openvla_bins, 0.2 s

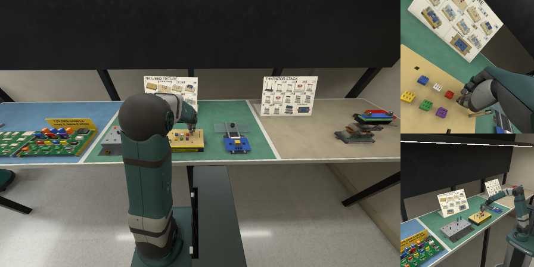R -52 -16 838, 0 73 69, 17 -68 72, 6, tips 15 36 124, 21 58 125, 4 56 126. Base. Head -92 43. Camera 648, 0 -73 -68

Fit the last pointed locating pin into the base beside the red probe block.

129 129 129 128 128 128 0 128 128 128 128 128 128 128 128 128 128 128 128 128 128
